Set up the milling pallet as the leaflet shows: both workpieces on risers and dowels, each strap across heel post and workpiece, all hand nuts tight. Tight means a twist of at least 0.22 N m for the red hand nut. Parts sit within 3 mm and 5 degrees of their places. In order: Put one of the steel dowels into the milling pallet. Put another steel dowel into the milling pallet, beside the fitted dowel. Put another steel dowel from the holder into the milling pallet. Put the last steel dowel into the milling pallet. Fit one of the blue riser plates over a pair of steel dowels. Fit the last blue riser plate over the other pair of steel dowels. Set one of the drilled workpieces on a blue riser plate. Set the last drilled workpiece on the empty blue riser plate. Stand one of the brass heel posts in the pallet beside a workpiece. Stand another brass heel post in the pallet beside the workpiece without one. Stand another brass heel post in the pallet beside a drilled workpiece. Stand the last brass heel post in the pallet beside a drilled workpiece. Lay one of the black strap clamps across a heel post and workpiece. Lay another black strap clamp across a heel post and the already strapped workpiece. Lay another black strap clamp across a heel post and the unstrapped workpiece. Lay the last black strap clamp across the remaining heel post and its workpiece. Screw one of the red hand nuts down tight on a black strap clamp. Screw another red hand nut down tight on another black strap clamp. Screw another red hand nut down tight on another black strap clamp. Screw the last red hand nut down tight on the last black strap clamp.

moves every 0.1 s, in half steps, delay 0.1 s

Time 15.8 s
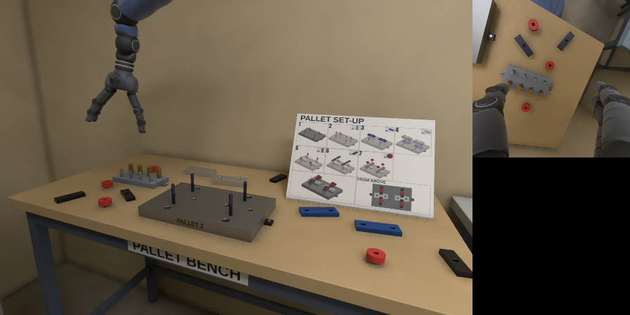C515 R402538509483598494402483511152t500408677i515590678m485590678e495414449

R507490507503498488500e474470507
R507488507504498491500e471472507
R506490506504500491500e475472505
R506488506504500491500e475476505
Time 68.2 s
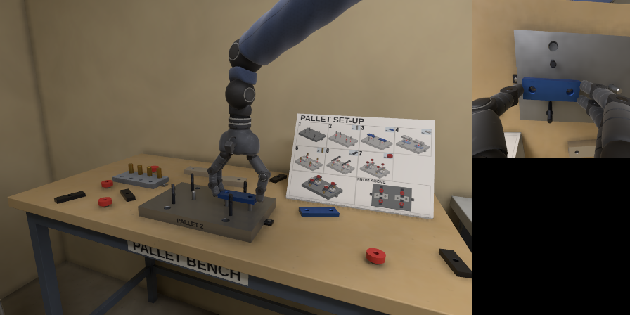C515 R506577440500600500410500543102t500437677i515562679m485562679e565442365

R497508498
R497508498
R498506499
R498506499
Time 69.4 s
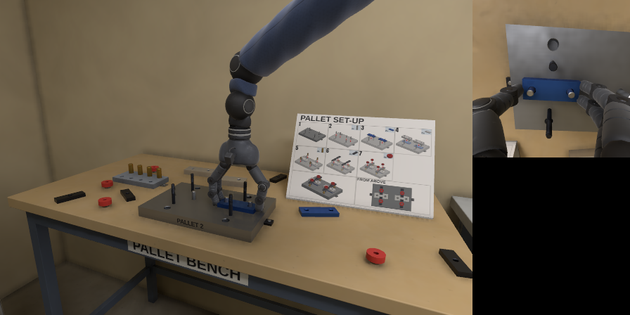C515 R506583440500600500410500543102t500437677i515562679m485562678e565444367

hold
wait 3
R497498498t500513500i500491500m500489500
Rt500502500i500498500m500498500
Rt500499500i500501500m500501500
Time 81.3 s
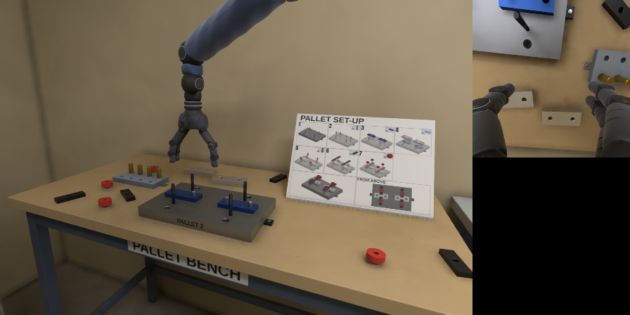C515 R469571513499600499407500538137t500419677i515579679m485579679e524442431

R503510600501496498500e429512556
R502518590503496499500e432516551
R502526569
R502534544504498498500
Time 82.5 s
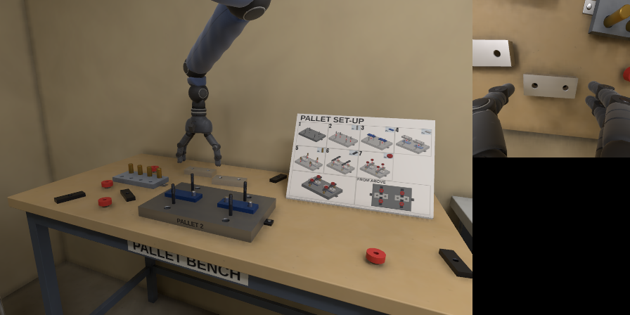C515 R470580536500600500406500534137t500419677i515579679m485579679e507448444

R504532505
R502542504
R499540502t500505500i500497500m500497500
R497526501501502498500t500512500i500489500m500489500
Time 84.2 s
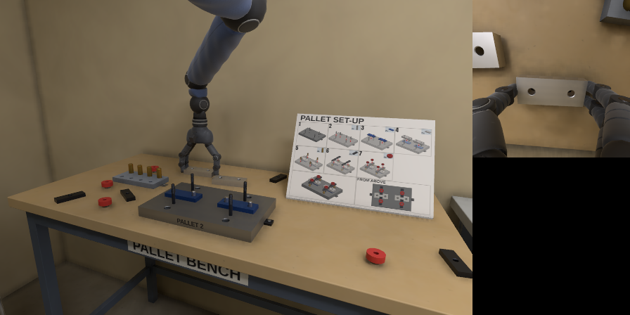C515 R471590537500600500407500536118t500430677i515570679m485570679e504455445

R498462489e508476496
R497444476
R494430451500502500500
R494428426
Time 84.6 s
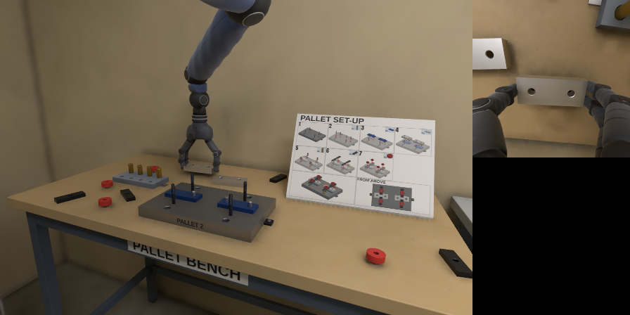C515 R471581532500600500407500537118t500430677i515570679m485570679e511448442

R494436407500502500500
R493446399500502500500e566474448
R490454395e561478447
R489458394497502501500
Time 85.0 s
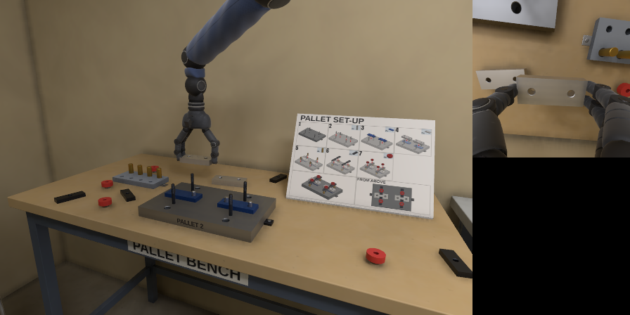C515 R469570512500600502407500538118t500430677i515570679m485570679e526441430

R490460392e553482449
R491464391497502501500e553484446
R491466391497502501500e548490446
R490472388497502501500e546496444
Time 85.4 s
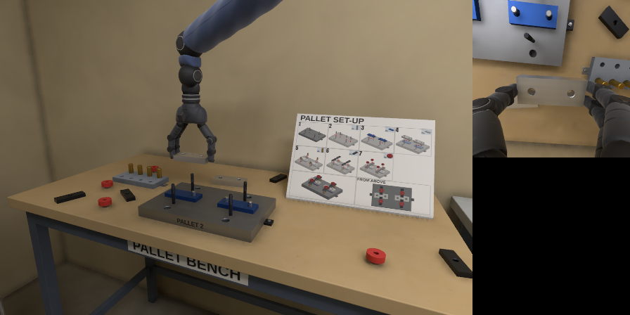C515 R467563490500600501408500539118t500430677i515570679m485570679e538438417

R490480388497502501500
R490494388497502501500
R490518400497502501500e530514458
R490536417497502501500e522520471
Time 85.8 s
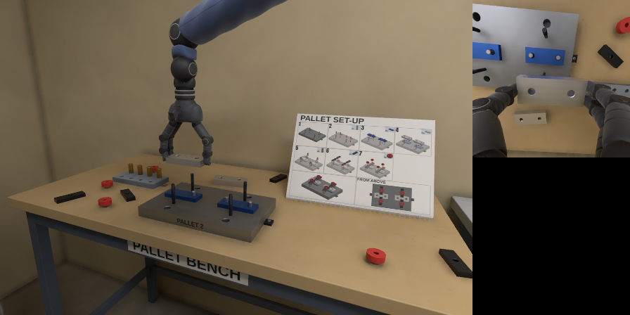C515 R466562467500600501409500541118t500430677i515570679m485570679e546439407

R493548445497502501500e512526482
R494550470
R497536486500502500500
R497524493
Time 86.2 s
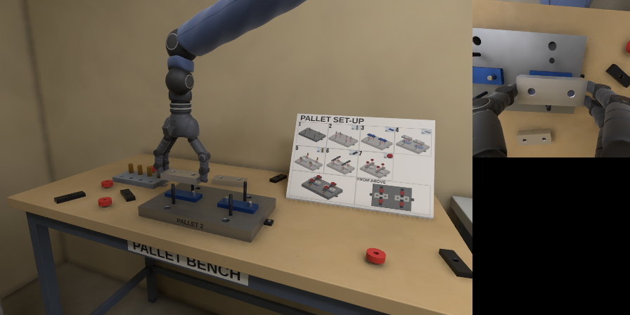C515 R465572459500600500409500542118t500430677i515570679m485570679e547444405

R498506496
hold
hold
hold
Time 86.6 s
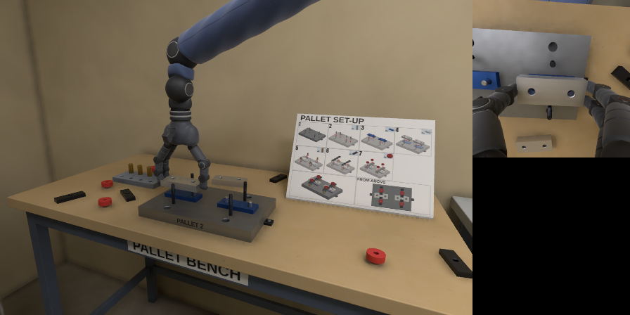C515 R465574459500600500409500542118t500430677i515570679m485570679e547445405

R498496499
R498500499
R498506499
R498508499
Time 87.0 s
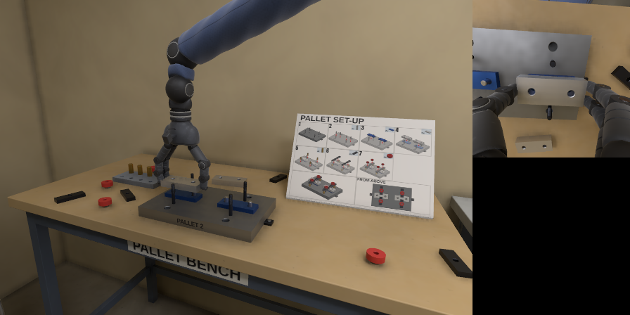C515 R465575459500600500409500542118t500430677i515570679m485570679e547446405

R498508499
R497506498
R497506498
R497506498
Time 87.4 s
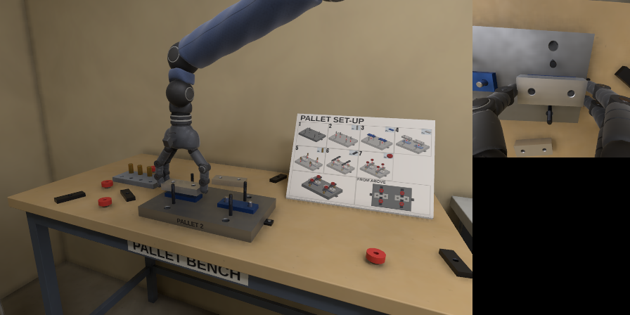C515 R465578459500600500409500542118t500430677i515570679m485570679e546447405

R497506498
R497506498
R497506498
R497506498
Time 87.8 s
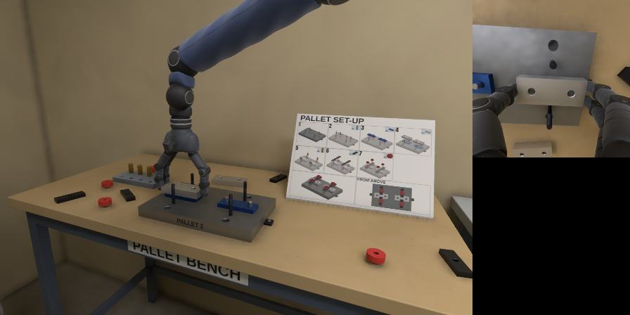C515 R465580459500600500409500542118t500429677i515570679m485570679e546448406

R498504499
R498494499
hold
hold
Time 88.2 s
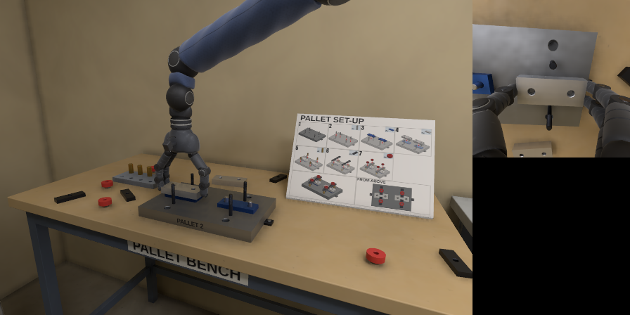C515 R465580459500600500409500542118t500429677i515570679m485570679e546449406

hold
hold
hold
R498498496t500510501i500493501m500493501
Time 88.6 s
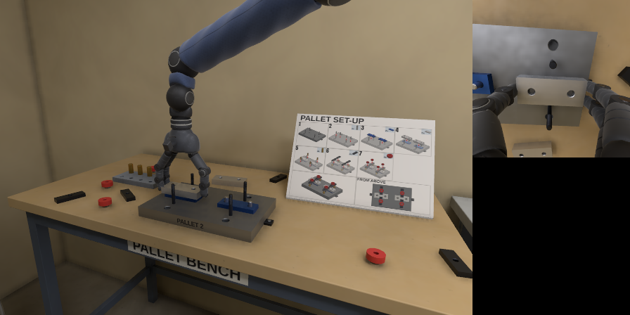C515 R465580459500600500409500542118t500429677i515570679m485570679e546449405

R497500498t500501500i500499500m500499500
R497498498t500499500i500501500m500501500
R498494499t500498500i500502500m500503500
R499484497t500497500i500504500m500504500
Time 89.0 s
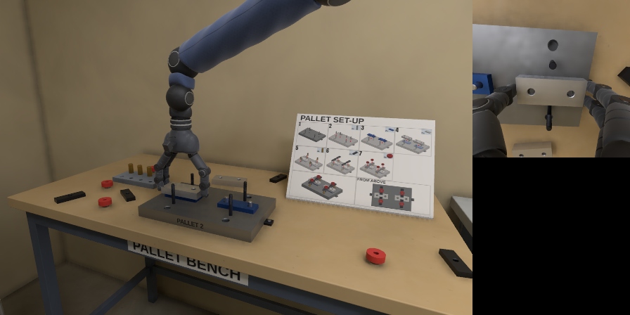C515 R465580459500600500409500542123t500427677i515572678m485572679e546449405

R498472499t500493500i500508500m500507500
R502454504500498500500t500493500
R512442515
R529446543498496499500e507470493
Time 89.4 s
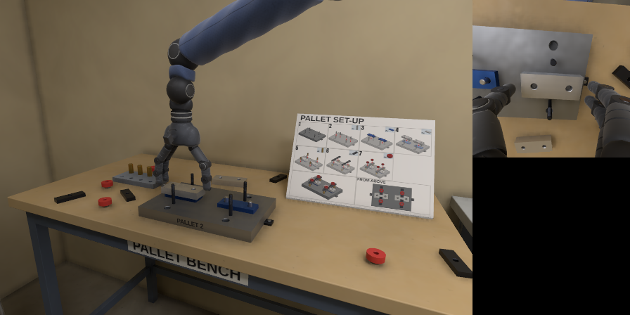C515 R467572461500600501409499542137t500419677i515579679m485579679e548445404

R546464569498494499500e498474506
R556482585498494499500
R560496588500494500500
R559504585500494500500
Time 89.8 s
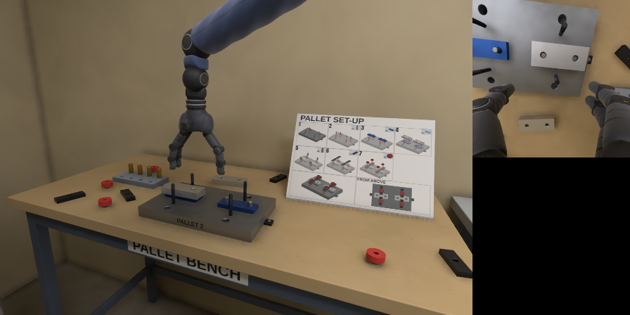C515 R478568477499600500407500537138t500419677i515580679m485579679e547441405

R557506584501492498500e482498527
R556508585501492498500e478498533
R556510585503492499500e478504533
R553520579503494499500e476512532
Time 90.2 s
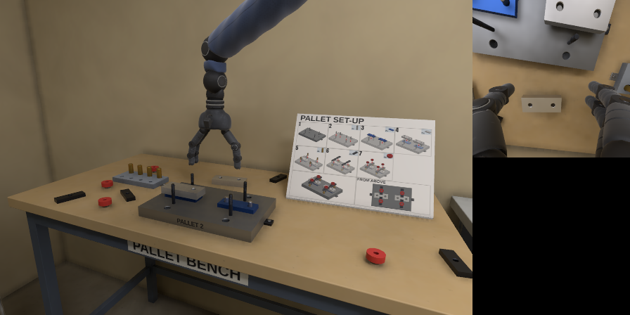C515 R491570496499600499405499532138t500419677i515580679m485579679e542441411

R548522573501494498500
R537534556502494497500
R525534538504494498500
R512530518
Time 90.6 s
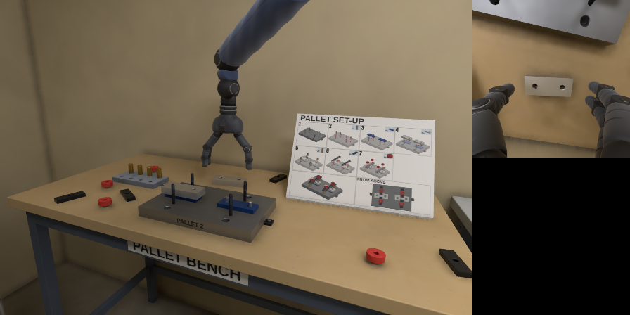C515 R500577508499600499404500528138t500419677i515580679m485579679e537444418

R502520504
R497510501
hold
hold
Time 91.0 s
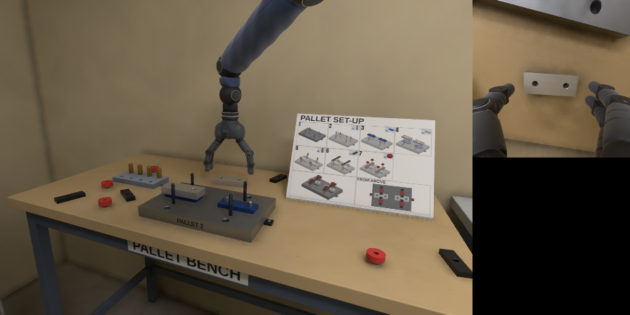C515 R501580509500600500404500527138t500419677i515580679m485579679e536446419

hold
R499512497
R499530497500502500500
R498542496
R497540498t500505500i500497500m500498500
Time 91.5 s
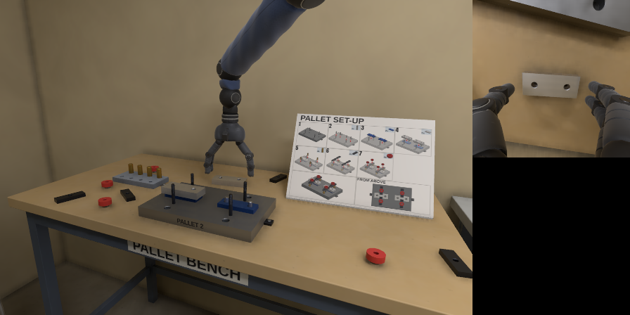C515 R501586509500600500404500528138t500419677i515580679m485579679e536449420

R497526498t500513500i500489500m500490500
R497512498
Ri500491499m500491499
Rt500498501i500501500m500501500
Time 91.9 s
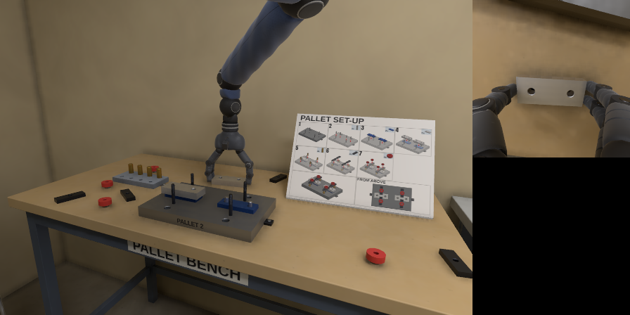C515 R501590509500600500404500528121t500428676i515571678m485571678e535452420

Rt500506503i500496502m500497502
R498498499t500515503i500490503m500491503
Ri500489502m500489502
Rt500518500i500485500m500486500
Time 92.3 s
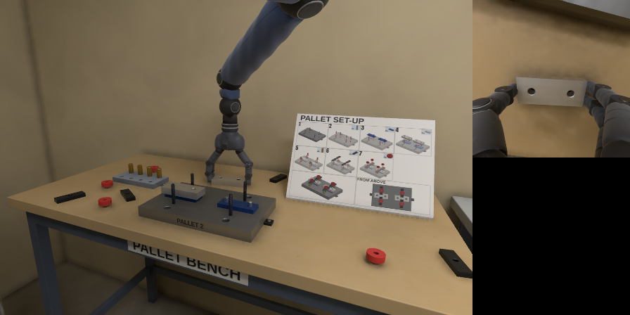C515 R501590509500600500404500528119t500429678i515570679m485570680e535452420

hold
hold
Ri500486501m500487501
R498496499
R498490499
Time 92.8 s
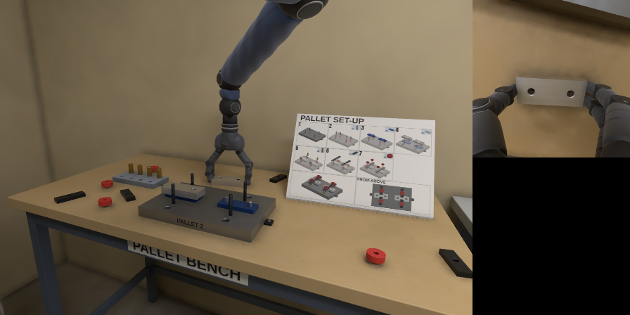C515 R501590509500600500404500528118t500429677i515570678m485570679e535452420

R498480496
R498460492500502500500e506480494
R499442483500504500500
R500426464500504500500
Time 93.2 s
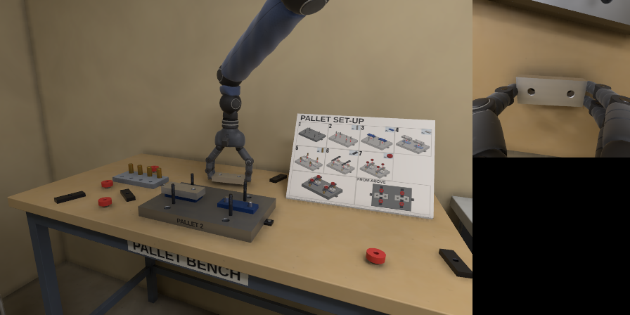C515 R501582507500600500405500530118t500429677i515570678m485570679e537448418

R504422443500504500500
R505430427500504500500
R506442415498504499500e544474438
R505454410497504501500e542476437
